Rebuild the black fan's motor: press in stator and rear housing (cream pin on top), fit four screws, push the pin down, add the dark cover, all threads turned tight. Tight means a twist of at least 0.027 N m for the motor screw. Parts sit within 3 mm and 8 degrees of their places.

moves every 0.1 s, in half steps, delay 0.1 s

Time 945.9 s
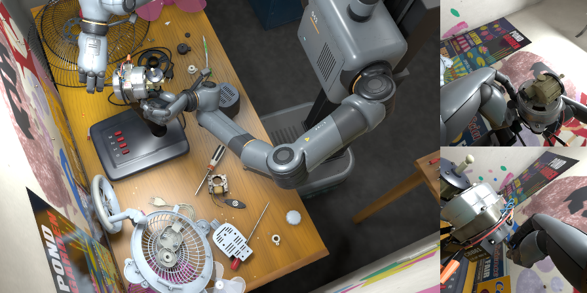C568 R433747389478595479502479402001t517537623i524554624m506555624r486543556e504733477 L460756383406467512504524597000t515461606i524448608m506455563r486458557e554753337

L505498499471502498500
L505498499463502496500
L508496498464502497500
L509498501491502499500
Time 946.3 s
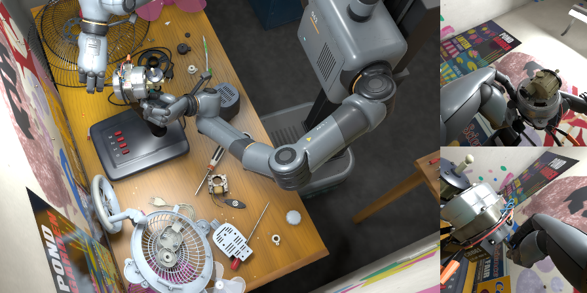C568 R433747389478595479503479402001t517537623i524554624m506555624r486543556e504733477 L460756383406473520507544590000t515461607i524448608m506455563r486458557e556748334

L509498501521500504500
L511498502530498504500t508479487i499520485
L511498502526496504500
L509498501515498502500
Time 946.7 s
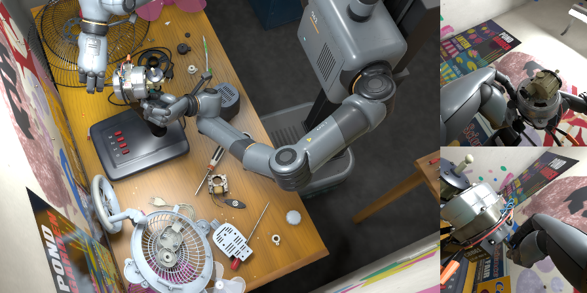C568 R433747389478595479503479402001t517537623i524554624m506555624r486543556e504733477 L460756383406469516506533594000t515461607i524448609m506455563r486458557e555751336

hold
Li499520482
hold
L509498501499500502500
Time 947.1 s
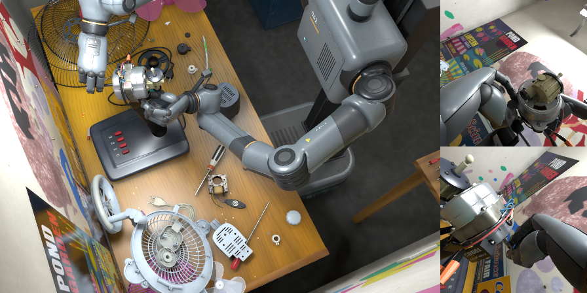C568 R433747389478595479503479402001t517537623i524554624m506555624r486543556e504733477 L460756383406469515505529596000t515461608i524448610m506455563r486458557e555752336

L509496501488502500500
L510496499478502498500
L510496499473502498500
L512496500475502499500
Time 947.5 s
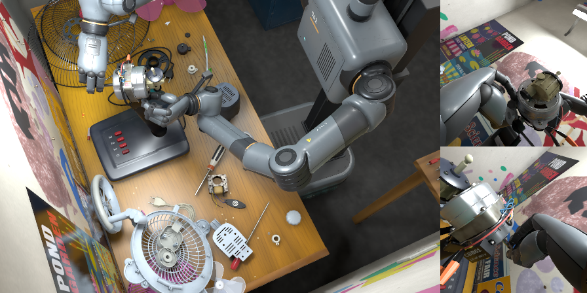C568 R433747389478595479503479402001t517537623i524554624m506555624r486543556e504733477 L461756383406471519506539592000t515461608i524448610m506455563r486458557e556749334

L512496500495502501500
L512496500515500502500
L513496501524498503500
L513496501523498505500
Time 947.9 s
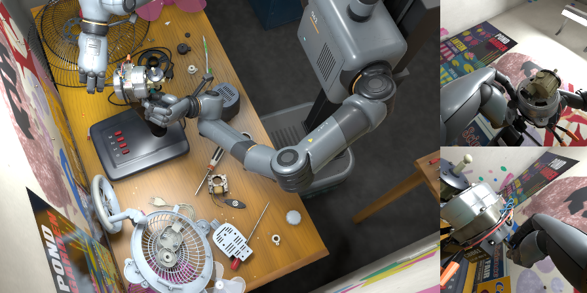C568 R433747388478595479503479402001t517537623i524554624m506555624r486543556e504733477 L461756383406471519507538592000t515461608i524448610m506455563r486458557e556750335

L512496500514498504500
hold
hold
L513496498488502500500t510479485i499520481
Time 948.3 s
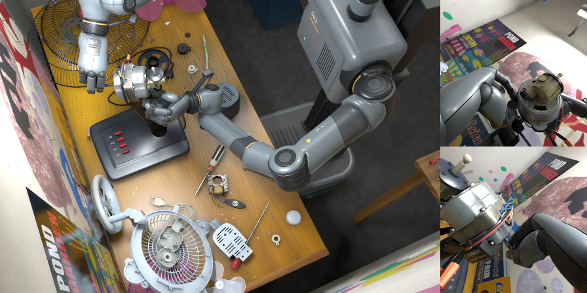C568 R433747388478595479503479402001t517537623i524554624m506555624r486543556e504733477 L461756383406469515505531595000t515460608i524449610m506455563r486458557e556752336

L515494498477502500500
L515494498471502498500
L515494498473502498500
L517496499495502501500
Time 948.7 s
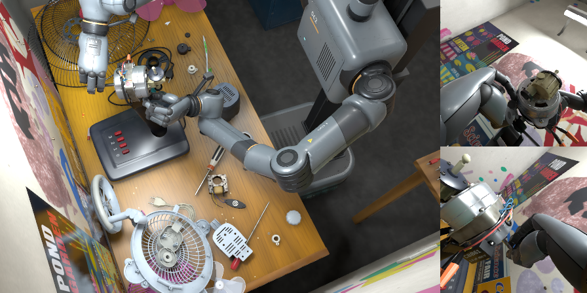C568 R433746388478595479503479402001t517537623i524554624m506555624r486543556e504733477 L461756383406474521507546589000t515461608i524449610m506455563r486458557e557748333

L519496500518500504500
L518496501527498505500t506479485i499519483
L519496500526498504500t507476484i499520482e497514505
L518496497517498503500t507478486i499516486e499504502
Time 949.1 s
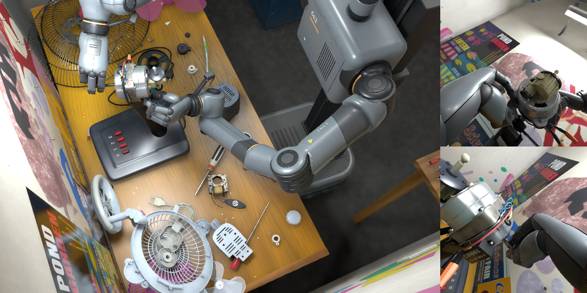C568 R433746388478595479503479402001t517537623i524554624m506555624r486543556e504733477 L462756384406470517506536593000t513459608i524453608m506455563r486458557e556751335

R495500504 Lt509478486i499515487
Lt510479485i500505498
R495500504 L516496493
Lt510480483
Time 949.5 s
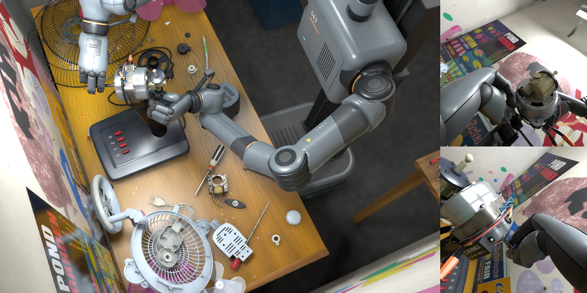C568 R433746388478595479503479402000t518538622i524554624m506555624r486543556e504733477 L462756384406469515505531595000t512452608i523466598m506455563r486458557e556751335

Lt505507500i501483511m500501503r500501502
R504496500 L503498502m500501506r500501505
Lm500501508r500501507
Lm500500506r500501506
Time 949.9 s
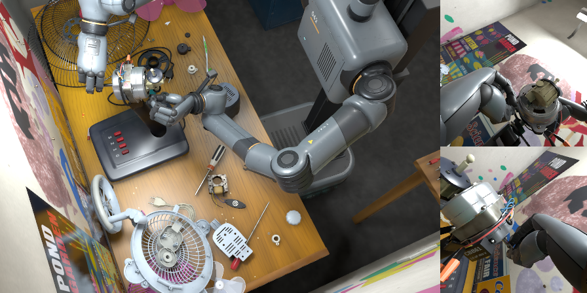C568 R432747389478595479502479402001t517538622i524554624m506555624r486543556e504733477 L464756383406469515505531595000t513452606i523462601m506456568r487459560e557751334

Lm500500504r500501504
R503498499 Lt503506502m500500503r500501503
L503498502i501487508r500500502
L505496503
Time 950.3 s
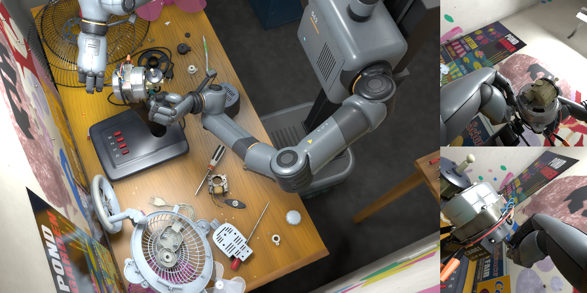C568 R432747389478595479502479402001t517538622i524554624m506555624r486543556e504733477 L464755383406469515505531595000t513452606i523461601m506457574r487460566e556751335

L505498503
Lt503507502
Lt502507502
Li501488508
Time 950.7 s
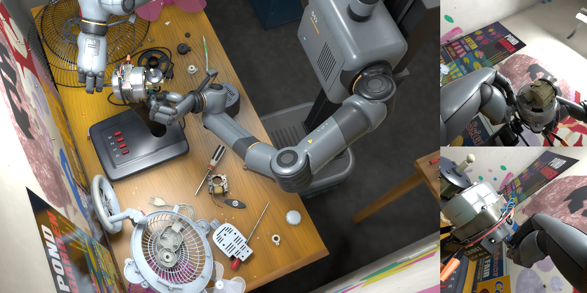C568 R432747389478595479502479402001t517538622i524554624m506555624r486543556e504733477 L464755383406469515505531595000t513452606i524460601m506457574r487460567e556751335

L502498501
Li501489507
hold
L503496502t502507502
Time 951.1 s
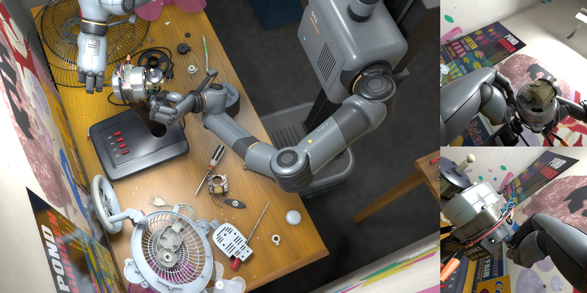C568 R432747389478595479502479402001t517538622i524554624m506555624r486543556e504733477 L464755383406469515505531595000t513453606i524458602m506457574r487460567e556751335

hold
Lt501507502
Li501489507
Li501490506
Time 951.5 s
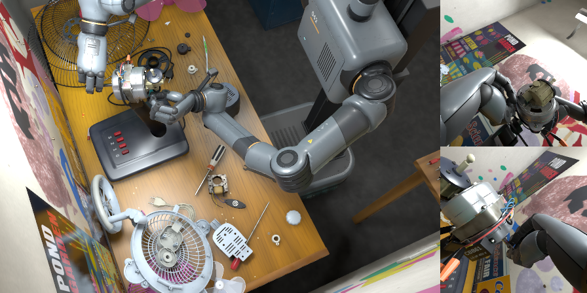C568 R432747389478595479502479402001t517538622i524554624m506555624r486543556e504733477 L465755384406469515505531595000t512456607i524456603m506457574r487460567e556751335

Lt502502500i500494503
L501500498502502501500t502497498i500501500m500500499r500500499
L501504494500508500500t502499499i500501500
L505508489499516497500t501505500i500495501m500499500
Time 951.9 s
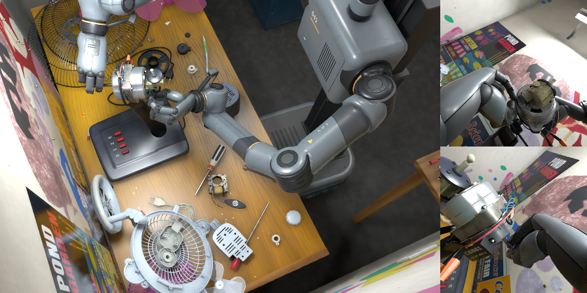C568 R432747389478595479502479402001t517538622i524554624m506555624r486543556e504733477 L465755383407468516506530595000t514459608i524449607m506457574r487460566e557751334

L502506489499514497500t501510501i501490501m500500501r500500501
L496502495t501509500i501490501
L492500502m500500501
L493498503t501502500i500498501
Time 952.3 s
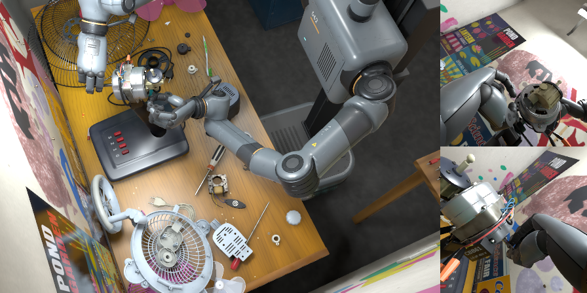C568 R432747389478595479502479402001t517538622i524554624m506555624r486543556e504733477 L464756382408470523514531594004t515468608i525439608m506456575r487460567e559750332

L497498501
L498498499t501500500i500501500
hold
Lt501499500
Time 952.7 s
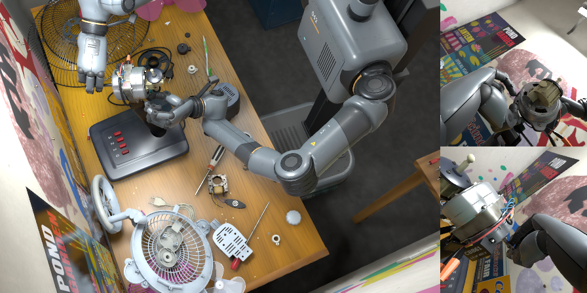C568 R432747389478595479502479402001t517538622i524554624m506555624r486543556e504733477 L463756382408470523513531594005t516469608i525438609m506456575r487460567e559750332

hold
hold
hold
hold
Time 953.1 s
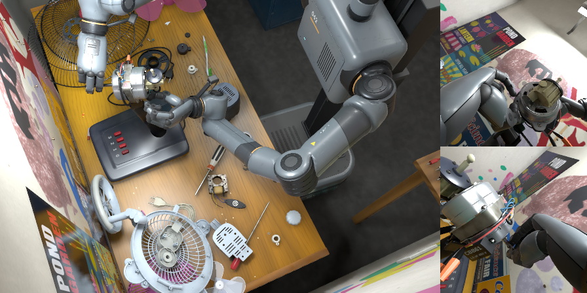C568 R432747389478595479502479402001t517538622i524554624m506555624r486543556e504733477 L463756382408470523513531594004t517468608i525439609m506456575r487460567e559750332

hold
hold
hold
hold
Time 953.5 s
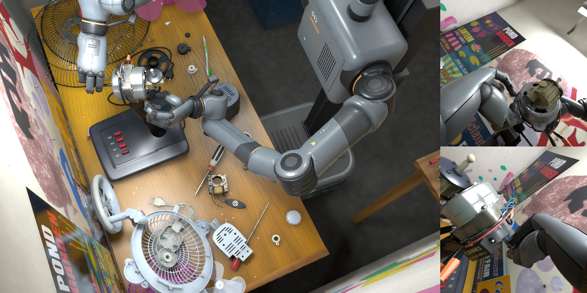C568 R432747389478595479502479402001t517538622i524554624m506555624r486543556e504733477 L463756382408470523513531594004t517468608i525439609m506456575r487460567e559750332

hold
hold
hold
hold
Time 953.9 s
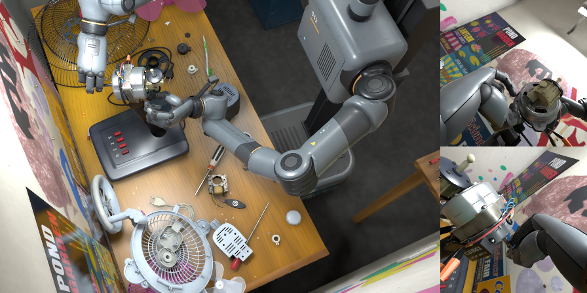C568 R432747389478595479502479402001t517538622i524554624m506555624r486543556e504733477 L463756382408470523513531594004t517468608i525439609m506456575r487460567e559750332

hold
hold
hold
hold
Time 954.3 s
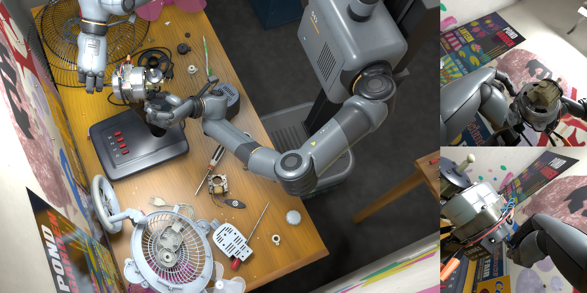C568 R432747389478595479502479402001t517538622i524554624m506555624r486543556e504733477 L463756382408470523513531594004t517468608i525439609m506456575r487460567e559750332

hold
hold
hold
hold
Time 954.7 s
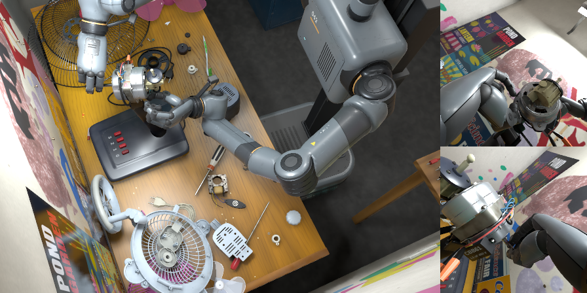C568 R432747389478595479502479402001t517538622i524554624m506555624r486543556e504733477 L463756382408470523513531594004t517468608i525439609m506456575r487460567e559750332

hold
hold
hold
hold
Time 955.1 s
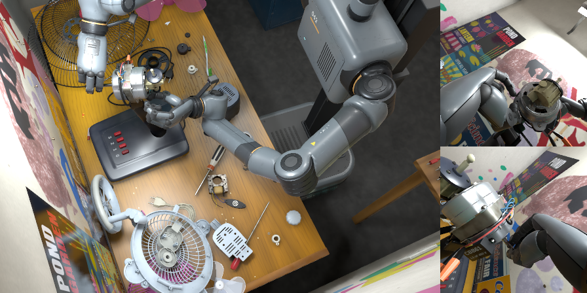C568 R432747389478595479502479402001t517538622i524554624m506555624r486543556e504733477 L463756382408470523513531594004t517468608i525439609m506456575r487460567e559750332

hold
Rt503528487
hold
hold
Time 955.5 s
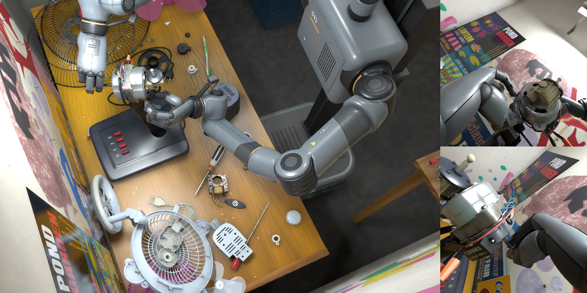C568 R432747389478595479502479402001t517538622i524554624m506555624r486543556e504733477 L463756382408470523513531594004t517468608i525439609m506456575r487460567e559750332

hold
L491500499489498498500
L485500498480498495500
L484500500484500495500
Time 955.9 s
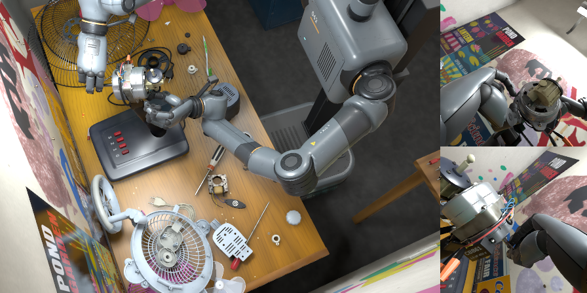C568 R432747389478595479502479402001t516538622i524554624m506555624r486543556e504733477 L462756382407472524513535593004t517468608i525439609m506456575r487460567e558748332

L487498502492500498500
hold
hold
hold
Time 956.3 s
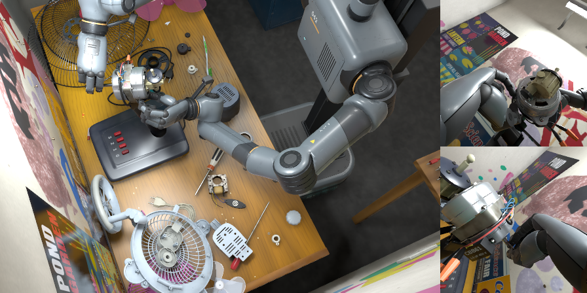C568 R432747389478595479502479402001t516538622i524554624m506555624r486543556e504733477 L459756383407475525514540590004t517468608i525439609m506456575r487460567e558748333

hold
L500500500
hold
hold
